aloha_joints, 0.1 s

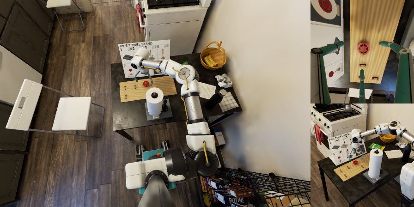R joints 104 7 -122 66 113 -67 -103, 708 -23 97, 0 0 -100, -91 42 0, 131, tips 0 -72 199, 62 36 199, -63 36 200. Torso joints 315. Camera 91 -12 1074, 36 -6 -93, -15 -99 0
[1.817, 0.124, -2.128, 1.158, 1.972, -1.175, -1.805, 0.75, 0.000, -0.072, 0.199, 0.062, 0.036, 0.199, -0.063, 0.036, 0.200, 0.315]

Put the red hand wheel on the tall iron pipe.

[1.810, 0.122, -2.130, 1.158, 1.964, -1.165, -1.800, 0.75, 0.000, -0.072, 0.199, 0.062, 0.036, 0.199, -0.063, 0.036, 0.200, 0.315]
